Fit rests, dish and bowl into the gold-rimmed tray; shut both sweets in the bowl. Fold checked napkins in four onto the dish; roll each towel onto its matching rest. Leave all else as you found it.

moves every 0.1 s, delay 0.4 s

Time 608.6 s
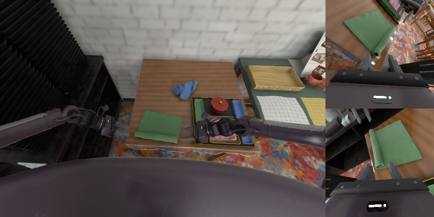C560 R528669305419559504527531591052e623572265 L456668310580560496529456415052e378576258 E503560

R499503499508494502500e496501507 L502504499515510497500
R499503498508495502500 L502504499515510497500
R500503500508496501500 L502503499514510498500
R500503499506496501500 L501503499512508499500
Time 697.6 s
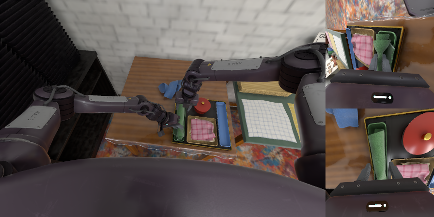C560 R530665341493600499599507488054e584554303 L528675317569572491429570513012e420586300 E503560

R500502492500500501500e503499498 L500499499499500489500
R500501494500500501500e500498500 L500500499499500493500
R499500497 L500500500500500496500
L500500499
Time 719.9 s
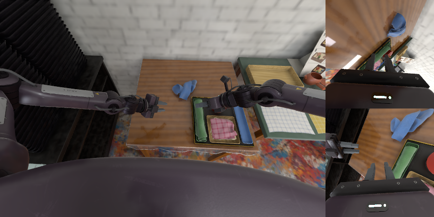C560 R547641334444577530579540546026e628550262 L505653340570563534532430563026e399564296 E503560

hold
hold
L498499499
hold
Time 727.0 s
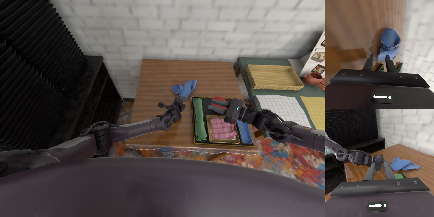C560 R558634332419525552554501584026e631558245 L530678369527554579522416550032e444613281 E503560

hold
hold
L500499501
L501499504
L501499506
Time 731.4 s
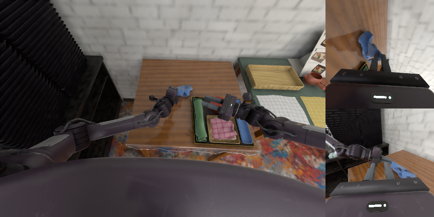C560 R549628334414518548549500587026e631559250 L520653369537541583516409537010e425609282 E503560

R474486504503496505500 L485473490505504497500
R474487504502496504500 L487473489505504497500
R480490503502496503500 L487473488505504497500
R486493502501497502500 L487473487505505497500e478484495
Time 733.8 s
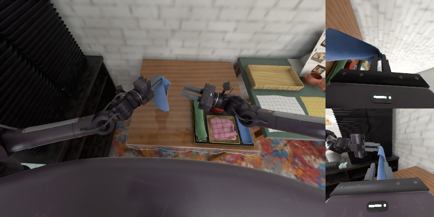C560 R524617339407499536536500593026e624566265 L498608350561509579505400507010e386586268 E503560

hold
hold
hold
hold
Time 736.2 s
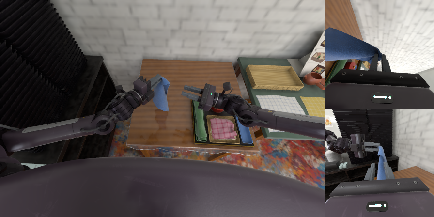C560 R524617339407499536536500593026e624566265 L498608350561509579505400507010e386586268 E503560

hold
hold
hold
hold
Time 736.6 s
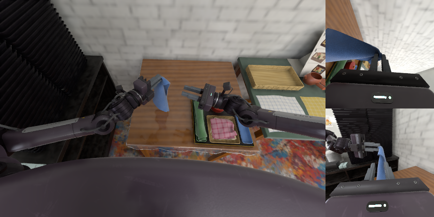C560 R524617339407499536536500593026e624566265 L498608350561509579505400507010e386586268 E503560

hold
hold
hold
hold
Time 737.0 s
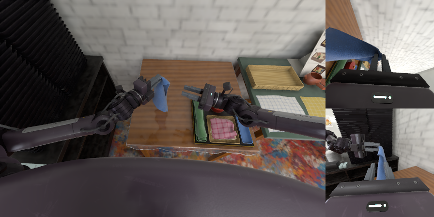C560 R524617339407499536536500593026e624566265 L498608350561509579505400507010e386586268 E503560

hold
hold
hold
hold
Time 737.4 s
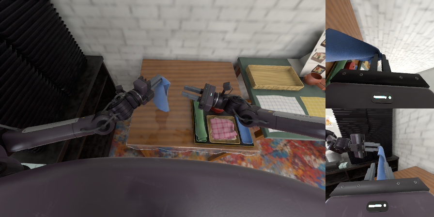C560 R524617339407499536536500593026e624566265 L498608350561509579505400507010e386586268 E503560

hold
hold
hold
hold
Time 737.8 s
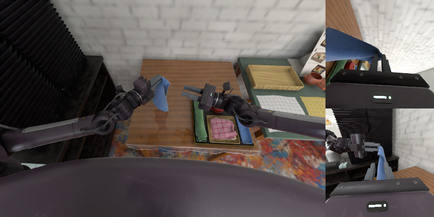C560 R524617339407499536536500593026e624566265 L498608350561509579505400507010e386586268 E503560

hold
hold
hold
hold
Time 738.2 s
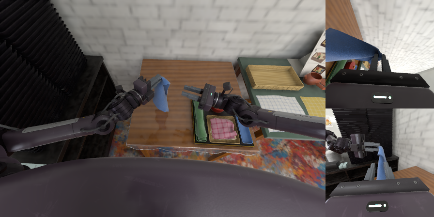C560 R524617339407499536536500593026e624566265 L498608350561509579505400507010e386586268 E503560

hold
hold
hold
hold
hold
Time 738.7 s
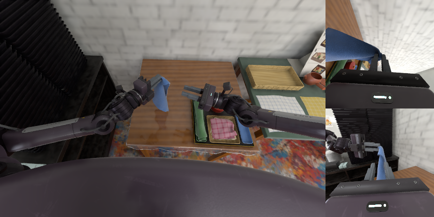C560 R524617339407499536536500593026e624566265 L498608350561509579505400507010e386586268 E503560

hold
hold
hold
hold
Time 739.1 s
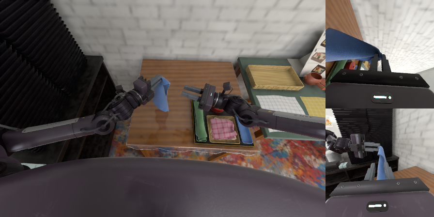C560 R524617339407499536536500593026e624566265 L498608350561509579505400507010e386586268 E503560

hold
hold
hold
hold
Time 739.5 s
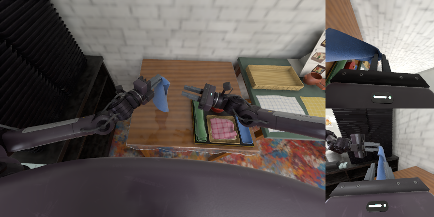C560 R524617339407499536536500593026e624566265 L498608350561509579505400507010e386586268 E503560

hold
hold
hold
R500499499 L498493498500503501500
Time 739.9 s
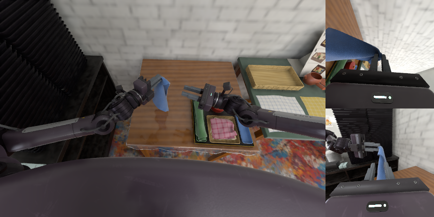C560 R524617339407499536536500593026e624566265 L498608350561509579505400507010e386586268 E503560

R501499498500499500500 L497486498500506501500
R502499498 L496479498500508501500
R503500498500499500500 L496474497499511501500
R503499498500499500500 L495472496499512500500
R503499497500498500500 L495472496500512500500
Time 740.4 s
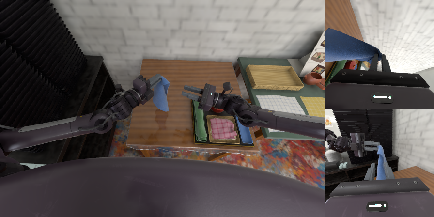C560 R524616339407499536536500593026e624566265 L498606350563510577507400507010e385585268 E503560

R504499497500498500500 L495473496500513500500
R506500497500498499500 L495473496500513499500
R506499496500497500500 L495473496500513500500
R505499496500496500500 L495474495500513501500
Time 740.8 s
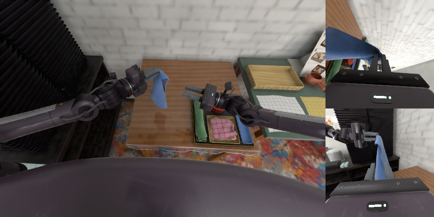C560 R526616338406499534534500594026e625565265 L496595349574511566508401507010e380575266 E503560

R504500497500497500500 L495475495500513502500
R503500498500497500500 L495477495499513502500
R502499498 L495477495499514501500
R501499498500498500500 L495477495500514501500
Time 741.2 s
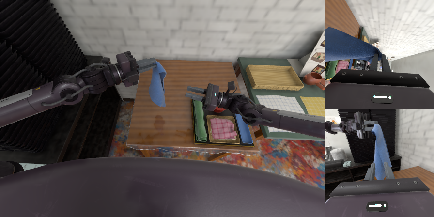C560 R528616337405500530530500595026e625565264 L494584347586511550510401505010e377567264 E503560

R501499498 L496478495500513500500
R501499498501498500500 L496478495500513499500e504496512
R502499498 L495478494500513498500e504496512
R502499498500498500500 L495478495501513497500
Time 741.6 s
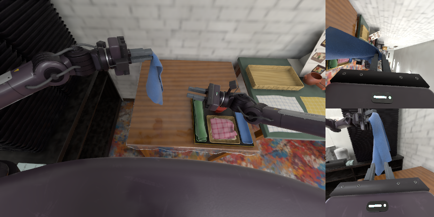C560 R529617337403500526526500597026e625564264 L492574346594514532513401504010e376562264 E503560

L497483496501510497500
R500499499500499500500 L498488497501507497500
R500499498 L499494497
L500497498
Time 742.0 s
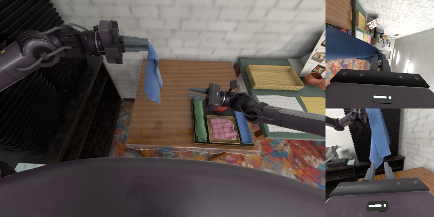C560 R530616336403500524524500597026e625564264 L490564344598512513512401502010e377560268 E503560

hold
hold
hold
hold
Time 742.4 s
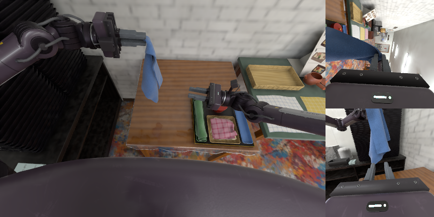C560 R530616336403500522522500597026e625564264 L489560343600509504509400500010e378560270 E503560

hold
hold
hold
E502492
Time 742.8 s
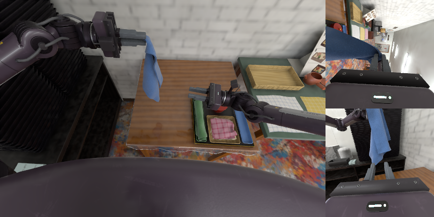C560 R530616336403500522522500597026e625564264 L489560343600509504509400500010e378560271 E503560

E506472
E510448
E512437
E510448
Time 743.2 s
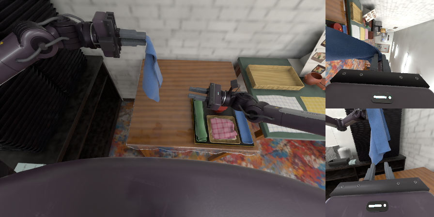C560 R530616336403500522522500597026e625564264 L489560343600509504509400500010e378560271 E503560

hold
hold
hold
hold
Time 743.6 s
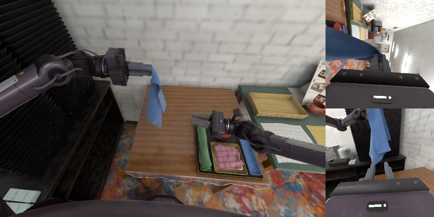C548 R534620332403500526526500597026e627568257 L494564341600509500509400500010e380564273 E505548

hold
hold
hold
hold
hold
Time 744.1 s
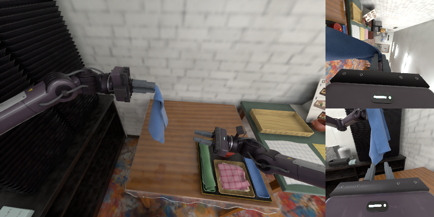C544 R536622331404500527527500596026e627569254 L495565340600509499509400499010e381566274 E506544

hold
R500499500500500500497
R497498504499498501500
R494497508499495503500
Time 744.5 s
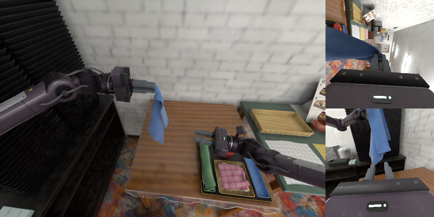C544 R536622331404500527527500596026e627569254 L495565340600509499509400499010e381566274 E506544

R491495513498492505500
R488494517497491506500
R487493519497490507500
R488493518496490507500
R488493518495490507500
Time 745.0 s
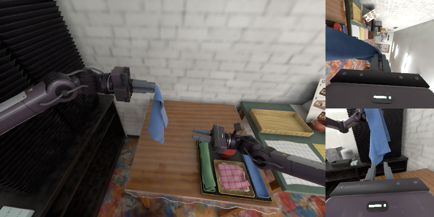C544 R534621334403497522522502597023e625571257 L495565340600509499509400499010e380566274 E506544

R488493518495489506500
R487493518493489506500
R487493518492489506500
R487493517492489505500
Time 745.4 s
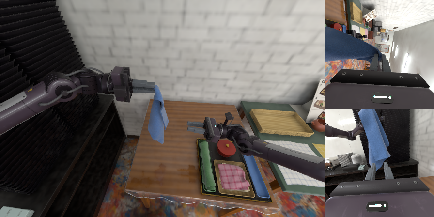C544 R529618342401488507506510599023e617579267 L495565340600509499509400499010e381566274 E506544

R487492517492489505500
R486492515492489506500
R484492513493490506500
R480492508494491504500
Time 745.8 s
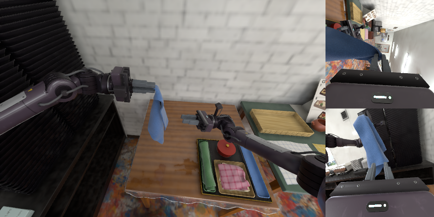C544 R523615351403479492488520597023e604589276 L495565340600509499509400499010e381565273 E506544

R479491504496493503500
R483492501497495502500
R488495499498497501500
R495496498
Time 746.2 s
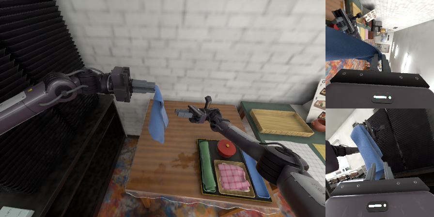C544 R517613358407469479470529591023e585594285 L495565340600509499509400499010e381565273 E506544

hold
hold
hold
hold
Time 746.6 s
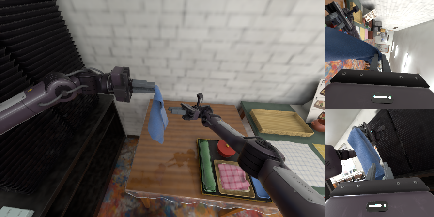C544 R510610359410466474463533587023e572593290 L495565340600509499509400499010e381565273 E506544

hold
hold
hold
R502498496
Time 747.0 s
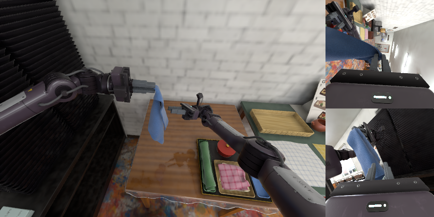C544 R510610359410466474463532587023e572593290 L495565340600509499509400499010e381565273 E506544

hold
hold
hold
hold
hold
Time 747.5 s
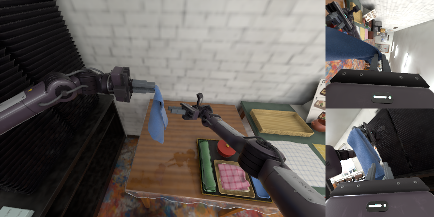C544 R510610359410466474463532587023e573593290 L495565340600509499509400499010e381565273 E506544

hold
hold
hold
hold
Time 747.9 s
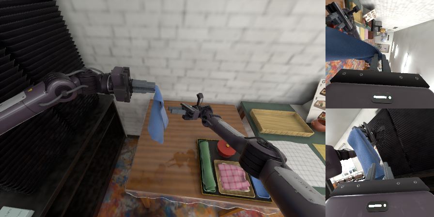C544 R510610359410466474463532587023e573594290 L495565340600509499509400499010e381565273 E506544

hold
hold
hold
R499498497500500500497
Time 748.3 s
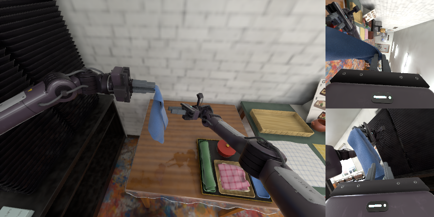C544 R510610359410466474463532587023e573594290 L495565340600509499509400499010e381565273 E506544

R496497496
R493496495
R491495495
R490495495
R490495495
R491495495
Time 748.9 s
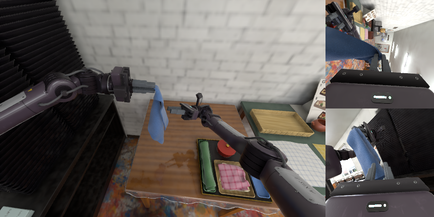C544 R509610358410466474463533587022e573594290 L495565340600509499509400499010e381565273 E506544

R491495496
R491495495
R492495495
R494496496
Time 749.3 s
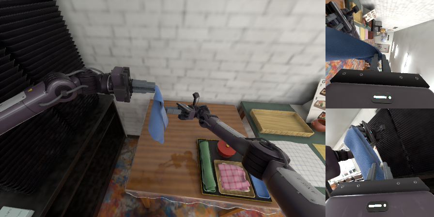C544 R504608357410466474463533587020e575594289 L495565340600509499509400499010e381565273 E506544

R496496497
R498498497
hold
R501499498
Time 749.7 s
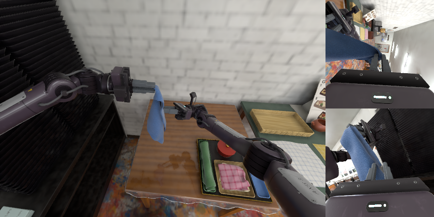C544 R500606356410466474463533587020e576594289 L495565340600509499509400499010e381565273 E506544

hold
hold
hold
hold
